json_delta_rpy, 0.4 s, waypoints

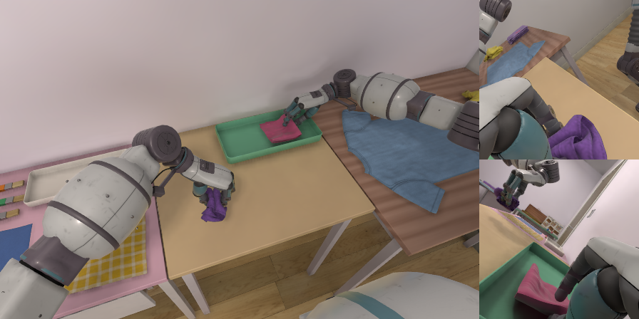R 829 -139 34, 5 54 -84, -2 84 54, 9, tips 22 38 152, 23 81 155, 8 54 93. L 547 237 99, 0 -1 -100, 23 97 0, 15, tips 21 -32 154, 30 -68 155, 5 -65 156. Base. Camera 156 299 751, 60 -20 -77, -33 -95 -1

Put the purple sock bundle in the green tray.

{"right": {"position": {"x": -0.2, "y": -5.4, "z": 6.8}, "grip": 0.15, "thumb": {"thumb_x": 0.0, "thumb_y": -8.8, "thumb_z": 2.0}, "index": {"index_x": -0.2, "index_y": 0.3, "index_z": -0.5}, "middle": {"middle_x": -0.2, "middle_y": 0.2, "middle_z": 0.1}}, "left": {"position": {"x": 13.1, "y": -7.8, "z": 0.4}, "grip": 0.00, "thumb": {"thumb_x": 1.1, "thumb_y": -17.1, "thumb_z": -4.0}, "index": {"index_x": -0.7, "index_y": 9.2, "index_z": -4.0}, "middle": {"middle_x": 0.7, "middle_y": 6.7, "middle_z": -3.0}}, "base": {"forward": 0.2, "left": 0.2, "turn_left": 0.0}}
